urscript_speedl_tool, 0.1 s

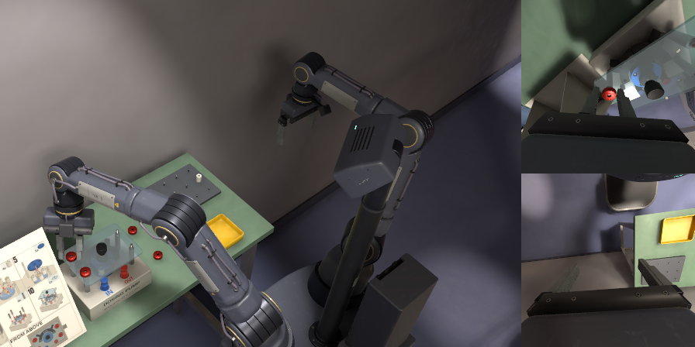R 253 1223 1398, 0 100 0, -74 0 -67, 110. L -304 1335 996, 1 95 -30, 100 0 3, 32. Base. Camera 1479, 9 71 70, 99 -12 0

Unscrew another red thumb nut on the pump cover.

speedl(in_tool([0.000, 0.000, 0.000, 0.00, 0.00, 0.00]), a=5) # right
rq_move(0) # right
speedl(in_tool([-0.001, 0.008, 0.000, 0.65, 0.00, 2.06]), a=5) # left
rq_move(180) # left
set_base([0.000, 0.000, 0.00])
